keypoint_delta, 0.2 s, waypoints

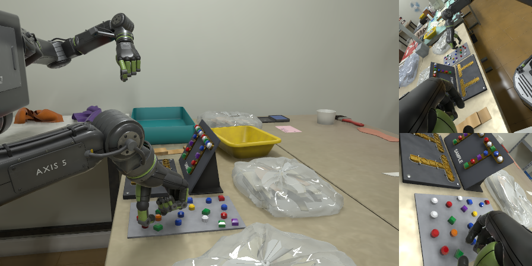R -80 316 591, -1 100 1, 57 0 82, 11, tips 17 29 106, 18 65 107, 6 43 74, -10 40 66, -21 39 59. L -258 100 1158, 0 100 0, -31 0 95, 17, tips 17 -25 106, 17 -70 108, 6 -44 74, -10 -40 66, -21 -39 59. Base. Camera 1098, 0 23 97, 100 0 0

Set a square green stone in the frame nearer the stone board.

R500507499496499496501499503t500500500i500500500m500500500r500500500l500500500 L500500500498500504501500496i500500500m500500500r500500500l500499499 B500500500
